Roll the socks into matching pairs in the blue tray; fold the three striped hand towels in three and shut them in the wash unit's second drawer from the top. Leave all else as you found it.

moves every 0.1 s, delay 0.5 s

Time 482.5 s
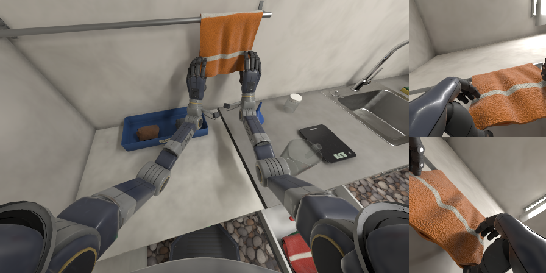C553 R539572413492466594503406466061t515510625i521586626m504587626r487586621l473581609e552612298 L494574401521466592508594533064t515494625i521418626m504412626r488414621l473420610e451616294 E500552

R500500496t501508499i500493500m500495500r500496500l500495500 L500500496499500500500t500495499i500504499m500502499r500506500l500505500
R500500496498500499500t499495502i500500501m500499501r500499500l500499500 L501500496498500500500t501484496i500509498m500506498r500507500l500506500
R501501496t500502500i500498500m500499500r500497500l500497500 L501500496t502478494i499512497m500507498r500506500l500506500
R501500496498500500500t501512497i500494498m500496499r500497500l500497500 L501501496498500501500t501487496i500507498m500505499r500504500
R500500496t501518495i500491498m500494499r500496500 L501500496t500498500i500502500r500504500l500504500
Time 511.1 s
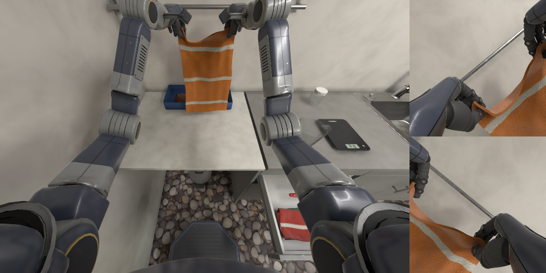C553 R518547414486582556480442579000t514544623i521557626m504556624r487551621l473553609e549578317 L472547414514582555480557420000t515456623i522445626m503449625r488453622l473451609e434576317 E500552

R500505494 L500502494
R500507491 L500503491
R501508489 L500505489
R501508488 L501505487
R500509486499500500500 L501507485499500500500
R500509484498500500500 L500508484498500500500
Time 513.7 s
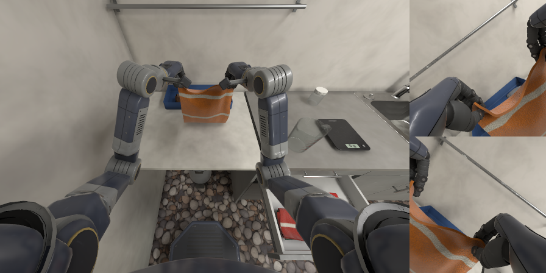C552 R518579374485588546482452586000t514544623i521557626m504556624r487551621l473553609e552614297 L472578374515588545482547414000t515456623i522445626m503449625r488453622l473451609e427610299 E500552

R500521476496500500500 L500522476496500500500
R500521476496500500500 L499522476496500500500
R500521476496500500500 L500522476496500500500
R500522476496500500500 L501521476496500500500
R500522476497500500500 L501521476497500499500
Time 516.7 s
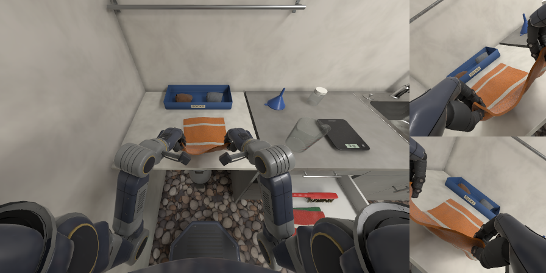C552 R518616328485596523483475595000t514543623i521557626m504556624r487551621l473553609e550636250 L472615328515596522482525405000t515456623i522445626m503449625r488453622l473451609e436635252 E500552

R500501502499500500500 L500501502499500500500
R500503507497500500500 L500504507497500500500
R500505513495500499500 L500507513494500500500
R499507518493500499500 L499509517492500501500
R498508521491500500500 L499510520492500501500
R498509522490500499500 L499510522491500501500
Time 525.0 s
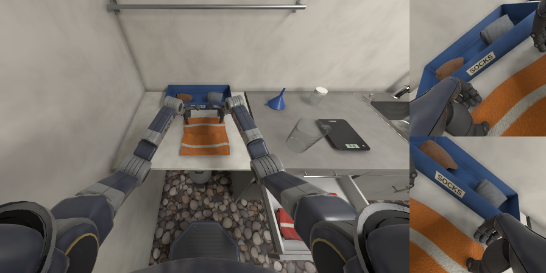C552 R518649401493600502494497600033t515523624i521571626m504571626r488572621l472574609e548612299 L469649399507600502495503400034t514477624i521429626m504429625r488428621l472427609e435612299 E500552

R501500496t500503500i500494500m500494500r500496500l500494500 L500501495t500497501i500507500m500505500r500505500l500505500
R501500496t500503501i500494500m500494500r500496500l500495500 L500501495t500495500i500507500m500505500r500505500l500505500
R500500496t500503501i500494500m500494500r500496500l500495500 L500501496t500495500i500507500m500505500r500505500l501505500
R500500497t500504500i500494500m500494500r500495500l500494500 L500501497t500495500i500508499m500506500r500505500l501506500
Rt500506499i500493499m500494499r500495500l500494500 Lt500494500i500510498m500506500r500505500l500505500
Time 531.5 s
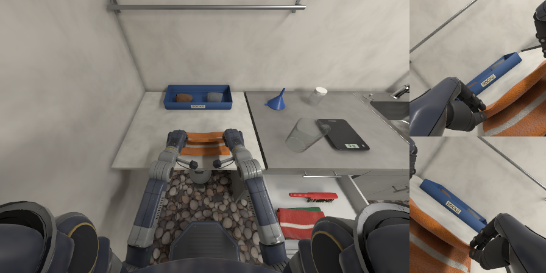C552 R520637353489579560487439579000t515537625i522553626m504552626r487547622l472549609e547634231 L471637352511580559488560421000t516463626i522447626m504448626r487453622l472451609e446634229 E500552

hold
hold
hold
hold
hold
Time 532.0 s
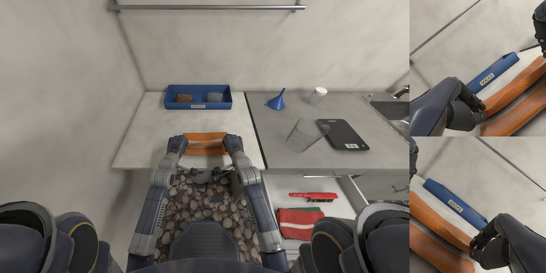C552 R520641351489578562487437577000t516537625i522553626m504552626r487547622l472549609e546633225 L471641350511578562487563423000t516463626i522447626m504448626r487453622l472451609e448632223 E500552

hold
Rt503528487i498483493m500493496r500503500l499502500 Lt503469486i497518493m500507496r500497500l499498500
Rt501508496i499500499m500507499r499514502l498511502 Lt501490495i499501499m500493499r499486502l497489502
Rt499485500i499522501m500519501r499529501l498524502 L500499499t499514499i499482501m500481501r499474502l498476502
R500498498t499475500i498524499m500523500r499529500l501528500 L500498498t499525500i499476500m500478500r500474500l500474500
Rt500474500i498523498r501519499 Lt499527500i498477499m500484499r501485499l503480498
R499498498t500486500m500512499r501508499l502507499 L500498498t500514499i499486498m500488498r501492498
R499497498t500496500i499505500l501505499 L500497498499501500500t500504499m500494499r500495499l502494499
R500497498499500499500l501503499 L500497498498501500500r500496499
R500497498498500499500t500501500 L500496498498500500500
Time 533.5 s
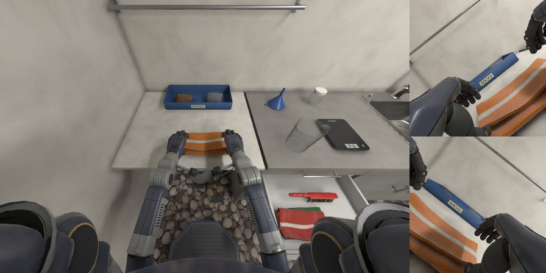C552 R520640351489578561486438577053t515513624i521581626m504580625r487580622l472582610e546633225 L471640349511579561486562423053t515487624i521419625m504420625r487420622l473418609e448632223 E500552

R499498495497500500500 L500498494497500501500
R499498494496500500500 L500498494496500501500
R500498493495500499500 L500498494495500501500
R500499493495500499500 L500499493496500501500
R500500493496500499500 L500499493496500501500
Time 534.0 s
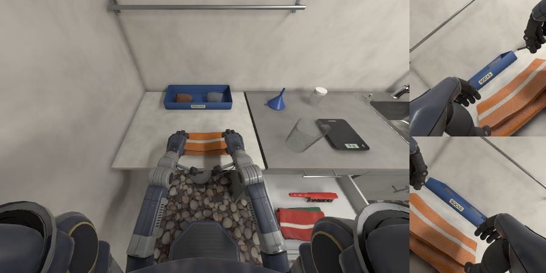C552 R520639349490581558486441580052t515513624i521580626m504581625r487580622l473583609e546633225 L471639347510581558486558420052t515487624i521420625m504420625r487419622l473417609e448632223 E500552

R500500493496500499500 L500500493496500500500
R500501493495500499500 L500501493495500500500
R500501494495500499500 L500501494495500501500
R500502495 L500501495497500501500
R500502496498499500500 L500502496498500501500
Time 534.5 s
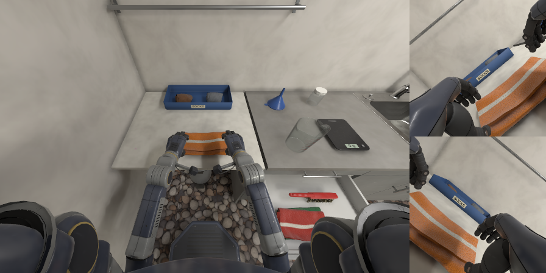C552 R520638346491585551485448584052t515513624i521580626m504581625r487580622l473583609e547633226 L471638344509585551485552416052t515486624i521420625m504420625r487419622l473417609e448632224 E500552

R500501497 L500502497
hold
hold
hold
hold
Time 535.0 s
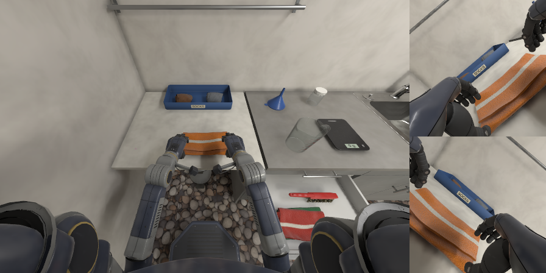C552 R520639343492589545485455588052t515513624i521580626m504581625r487580622l473583609e547633226 L471639341508589544485545412052t515486624i521420625m504420625r487419622l473417609e448633224 E500552

R499501499498500500500t500501500i500499500r500498500l500498500 L501501499498500500500r500502500l500502500
R497503499497500500500t500506500i500497500m500498500 L501503500497501500500t500494500i500503500m500501500
R496505500496500499500t500502500i500498500 L502505501495501500500t500498500i500502500m500502500
R496506500494499499500t500506500i500496500m500498500 L503506501494501500500t500494500i500503500
R496506500493499500500t500499500i500500499 L503506501493501500500t500501500i501500500
R496506500492499500500i500501500 L502507501492501500500t500502500i500499500
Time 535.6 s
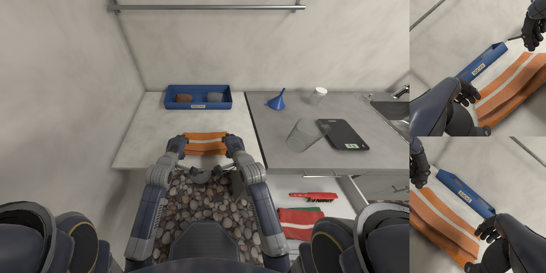C552 R520640342492590543484456588052t515513624i521580626m504581625r487580622l473583609e547633227 L471640341507590543484544411052t515486624i521420625m504420625r487419622l473417609e448633224 E500552

R498506499493499499500t500497500 L501506500493501501500i500499500
R500506500494500499500 L500505500495500501500
R500505500495500499500 L500505500495500501500
R500505500495500499500 L500505501494500501500
R500504501495500499500 L500504501495500501500
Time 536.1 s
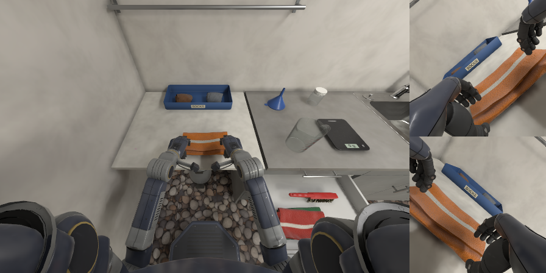C552 R518643342492594533483466593045t515518624i521577625m504578625r487579622l473581609e548635232 L472643341508594532483533407046t515483624i521422625m504422625r487421622l473419609e445634230 E500552

R500504501495500499500 L500503501496500501500
R500503500496500499500 L501503500496500501500
hold
R500500499499500500500 L500500499
hold
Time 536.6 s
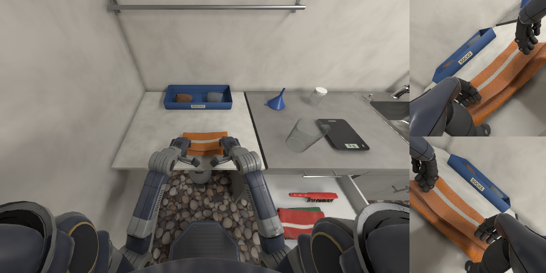C552 R518647342494597522482477596048t515515624i521579626m504578625r487579622l473581609e548635238 L472647342506597522482522404048t515485624i521422625m504422625r487421622l473419609e442635238 E500552

L500500499
hold
hold
Lm500499500
R500500500501500500500t500505500i500494500m500495500r500494500l500496500 L500500500t500495500i500505500m500504500r500505500l500504500
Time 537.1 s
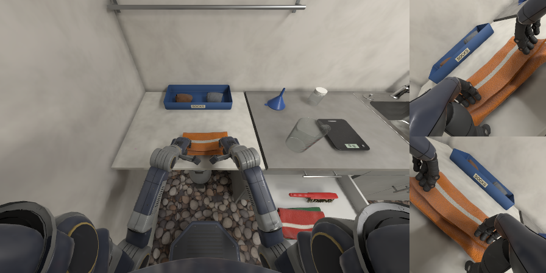C552 R518648342495598517482482597048t515515624i521579626m504578625r487579622l473581609e549636242 L472648342505598517482518403048t515485624i521422625m504422625r487421622l473419609e440636241 E500552

R500500502503500501500 L500500502503500500500
R500500503505500501500t500505500i500494500m500495500r500494499l500496500 L500500503505500499500i500505500m500504500r500505500l500504500
R500500503505500501500t500504500i500493500m500495500r500494499l500496500 L499500502505500499500t500496500i500505500m500504500r500505500l500504500
R500500502505500501500t500504500i500493500m500495500r500494500l500496500 L499500501504500499500i500505500m500504500r500505500l500504500
R501500501505500501500t500504500i500493500m500495500l500495500 L500500502505500499500t500497500i500505500m500504500r500505500l500504500
R501500501505500501500t500504500i500493499m500495500r500495500l500495500 L500500502505500499500t500496500i500505500m500504500r500505500l500504500
R500500501505500501500t500504500i500493499m500495500r500495500l500495500 L499500501505500499500i500505500m500504500r500505500l500504500
R500500502506500501500t499505500i500494500m500495500r500495500l500495500 L499501501506500499500t500496500i500505500m500504500r500505500l500505500
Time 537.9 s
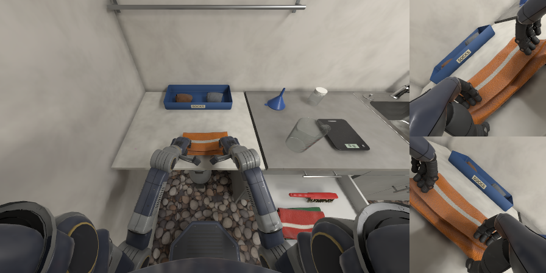C552 R517648344494597522482477596037t515520624i521572626m504573625r487572622l472576609e549636240 L473648343506597522482523404039t515480624i521427625m504426625r487427622l473423609e441636239 E500552

R500501502507500501500t499505500i500495500m500495500r500495500l500495500 L500501502507499499500t500496500i500505500m500504500r500505500l500505500
R500501501507500501500t499505500i500495500m500495500r500495500l500495500 L500502502507499499500t500496500i500505500m500504500r500505500l500505500
R501501501507500501500t500505500i500494500m500495500r500495500l500495500 L500502501507500498500t499496500i500505500m500504500r500505500l500505500
R501501502506501501500t500505500i500494500m500494500r500495500l500494500 L499502501506500499500t499496500i500506500m500504500r500506500l500506500
R500501501504501501500t499505500i500493500m500494500r500494500l500494500 L499502501504500499500i500506499m500504500r500506500l500506500
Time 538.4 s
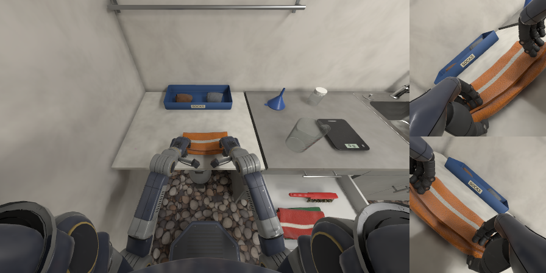C552 R517648345492595530482469593024t516525625i521563625m504566625r487565622l472569609e548635236 L472648344508595530482530406028t515476624i521434625m504432625r487434622l473429609e443635235 E500552

R500501500t499506500i500492499m500494500r500494500l500494500 L499502501502500500500t499496500i500507499m500504500r500506500l500506500
Rt499507499i500492498m500493499r500494500l500494500 Lt499496500i500507499m500505500r500506499l500506500
Rt499503499m500492499r500494499l501494500 L500502500t499495500m500505500r500506499l500506500
Ri499497499m500492499l501494500 Lt499500500i499503499m500505500r500506499l500506500
Rt499510497i499495498m501496497 Lm500506500l500506500
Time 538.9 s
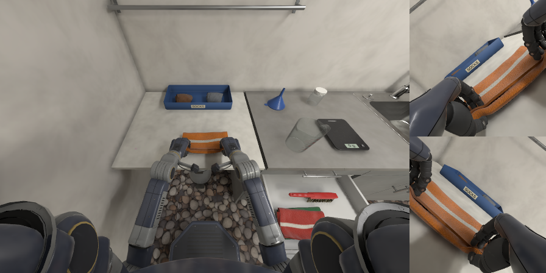C552 R517648347490590542484457589009t516532625i521555626m504558626r487556622l472560609e547634230 L473648346510590542483543411015t516470624i521441626m504439625r487442622l472439609e446634229 E500552

Rt501522493i498489496m501494496 Lm500506499
Rt503533487i498484493m501491494 Li500502499m500507499
Rt503536484i498482491m501489494 Lt499496499i500503499m500503498l501500500
Lt500485496i500509497m500505497
Lt502473490i499515494m501508495
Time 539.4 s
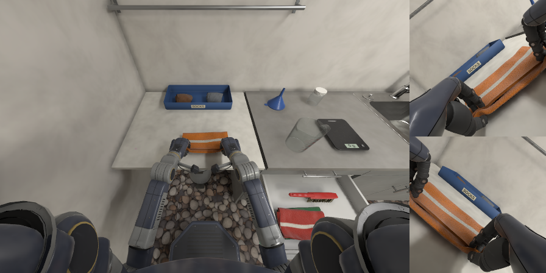C552 R517648347490590543484456588005t516532625i521550626m503553628r487548622l472551610e547634230 L473648346510590543483544412010t516469625i521444626m504444626r487451622l472448610e447634228 E500552

Lt503467486i499518492m501511495
L499501499
R500500500 L499500499
R500498500 L499498500t500471487i494516493
R500496500 L499496500m500512494
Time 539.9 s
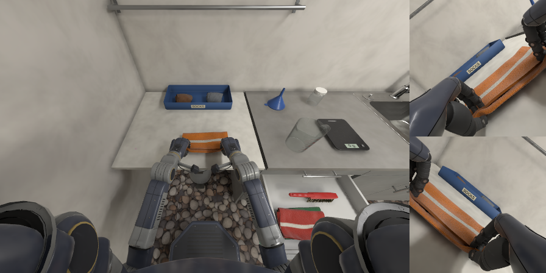C552 R517648347490590543484456588001t516535625i521551626m505553626r487548621l473549609e547634230 L473648346510590543483544412009t516469625i521445626m504446626r487452621l473451610e446634228 E500552

R500494500 L499493500
R500490501 L499490501t500471487i493517493
R500488501 L500488501
R500487501 L500488501m502511495
R500486502 L500486502t500471487
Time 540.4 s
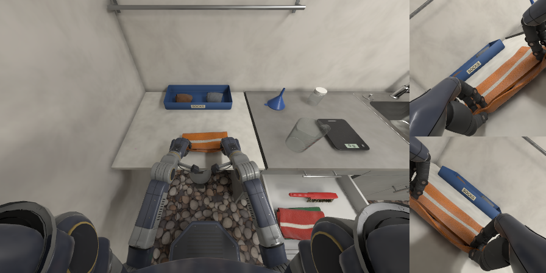C552 R517648347490590543484456588001t516536625i521551626m505553626r487548621l473549609e547634230 L473648346510590543483544412003t519464624i527447625m504446626r487452621l473451610e446634228 E500552

R500484504 L500484504
R500483504 L500483504
R500482505 L500482505i490517493m500511494
R500483505 L500483505t499471486
R500487504 L500487504
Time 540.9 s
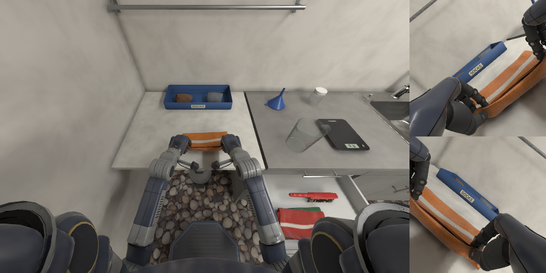C552 R518643348490590543484456588001t516536625i521551626m505553626r487548621l473549609e548635232 L472643347510590543483544412000t520463624i529447626m504448626r487452621l473451610e445634231 E500552

R500491502 L500491502t500471486i492519491
R500494500 L500495500
R501498499 L500497499i494521491
Lm501511495
hold
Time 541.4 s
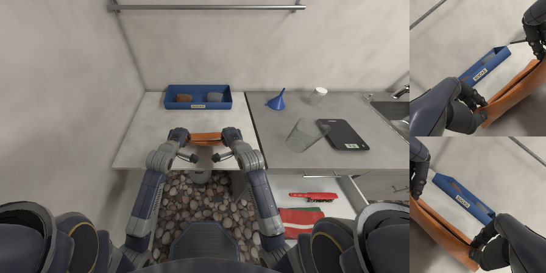C552 R517634351490590543484456588001t516536625i520551626m505553626r487548621l473549609e549636240 L472634350510590543484544412000t519462624i528446626m504448626r487452621l473451610e441636240 E500552

hold
hold
L500500500
hold
hold
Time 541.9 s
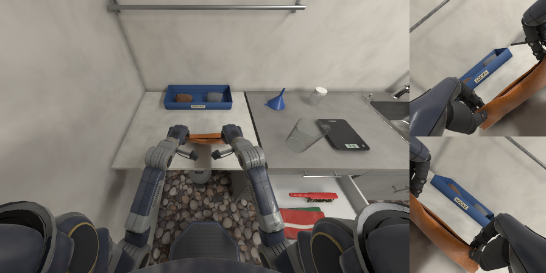C552 R518631352490590543484456588001t516536625i520551626m505553626r487548621l473549609e549636242 L473631351510590543483544412000t520462624i523444627m504448626r487452621l473451610e440636242 E500552

hold
R500496502 L500496501
R500491504499500500500 L500492504499500500500
R500487506498500499500 L500488507498500500500
R500484507498500499500 L500484508497500500500
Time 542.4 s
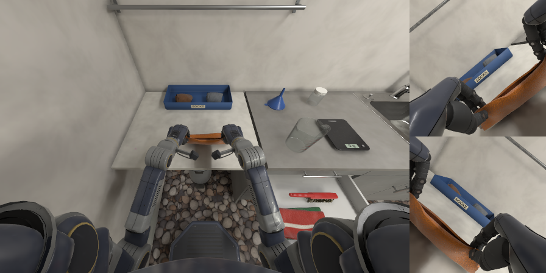C552 R518632352490590543484456588001t516536625i520551626m505553626r487548621l473549609e549636242 L472631351510590543483544412000t521462624i524445627m505448626r487452621l473451610e440636242 E500552

R499481506497499500500 L500481505497500501500
R500479503497499500500 L500479502497500501500e487495532
R500478500497500499500 L500477500497500501500e487493532
R500477498496500499500e506493530 L499477499496500501500t498470486
R500478497496500499500 L500478498496500500500
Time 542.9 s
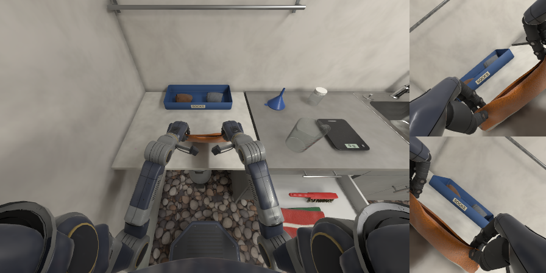C552 R518628354491591541484458589001t516536625i520551626m505553626r487548621l473549609e550636248 L472628354510591541484542411000t521462624i524445627m505448626r487452621l473451610e438636248 E500552

R501480497497500499500 L500480497497500500500
R500484497498500500500 L500484496498500501500m500512494
R500488496499500500500m500490495 L500488496
R500493497 L500494497499500500500
Li495522491
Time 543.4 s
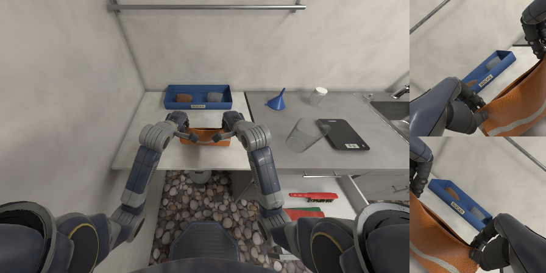C552 R518616355491593535483464592001t516536625i520551626m505553626r487548621l473549609e551634262 L472616354508593535483536408000t521462624i524445627m505449626r487452621l473451610e432632265 E500552

R500500499499500500500
L500499499i496523490
hold
Lt500470486
B496496500
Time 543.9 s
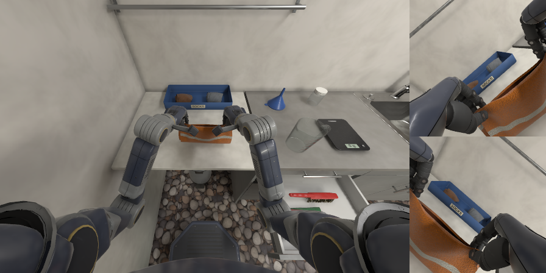C552 R518610354492594533482466592001t516536625i520551626m505553626r487548621l473549609e552631271 L472610353508594532483533407000t521462624i524445627m504449626r487452621l473451610e430629273 E500552

B487488500
B476478500
R505497494501500500500 B467469500
B461463500
B458460500
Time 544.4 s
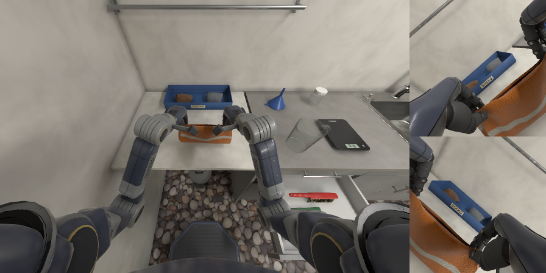C553 R518610353492595532482467593001t516536625i520551626m505553626r487548621l473549609e553631271 L473610353508595532483533407000t519462624i521444627m504450626r487452621l473451610e431629273 E500552

B458460501
B461463501
R498501502 B467469500
B475477500
B485486500
